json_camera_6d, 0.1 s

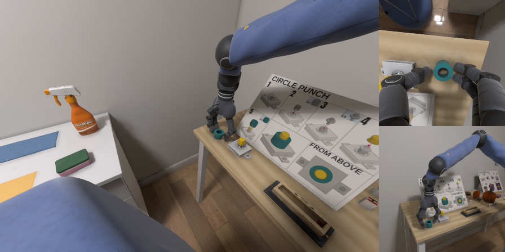R 142 27 652, 1 78 63, -53 -53 66, 54, tips 0 -39 176, 15 38 178, -15 37 178. Base. Camera 1286, 0 -78 -63
{"arm": {"position": [0.142, 0.027, 0.652], "rotation": [-0.847, 0.339, -0.409, -0.531, -0.531, 0.660], "gripper": 0.054, "thumb": [0.000, -0.039, 0.176], "index": [0.015, 0.038, 0.178], "middle": [-0.015, 0.037, 0.178]}, "base": [0.000, 0.000, 0.000]}

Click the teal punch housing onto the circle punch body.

{"arm": {"position": [0.141, 0.033, 0.657], "rotation": [-0.847, 0.341, -0.408, -0.532, -0.532, 0.659], "gripper": 0.054, "thumb": [0.000, -0.039, 0.176], "index": [0.015, 0.038, 0.178], "middle": [-0.015, 0.037, 0.178]}, "base": [0.000, 0.000, 0.000]}
